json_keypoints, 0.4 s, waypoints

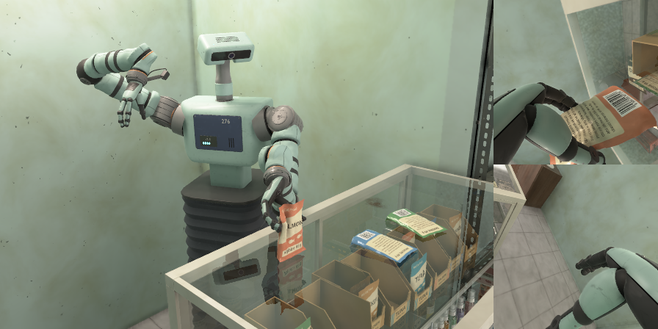R 372 -138 252, 0 0 -100, 100 0 0, 81, tips 13 -10 103, 18 89 104, 3 90 105. L 598 410 88, 44 76 -47, -87 50 0, 64, tips 13 -1 105, 18 -76 106, 4 -79 105. Camera 1504 662 530, -89 -34 -31, -35 94 -3
{"right": {"points": [372.3, -137.7, 372.4, 321.5, -137.7, 252.6, 422.1, -137.7, 252.2], "thumb": [12.6, -10.3, 103.3], "index": [17.8, 89.0, 104.3], "middle": [3.4, 89.6, 105.3]}, "left": {"points": [545.3, 318.4, 144.6, 562.0, 430.9, 88.0, 634.7, 389.1, 88.2], "thumb": [12.9, -1.3, 105.4], "index": [17.8, -76.2, 105.9], "middle": [3.7, -79.2, 105.3]}}

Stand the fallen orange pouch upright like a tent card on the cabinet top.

{"right": {"points": [372.1, -137.6, 372.4, 321.5, -137.5, 252.6, 422.1, -137.5, 252.3]}, "left": {"points": [542.5, 310.0, 123.3, 565.0, 427.4, 82.0, 633.9, 387.0, 81.9], "thumb": [12.7, -4.0, 105.7], "index": [17.8, -75.2, 106.0], "middle": [3.6, -77.8, 105.3]}}
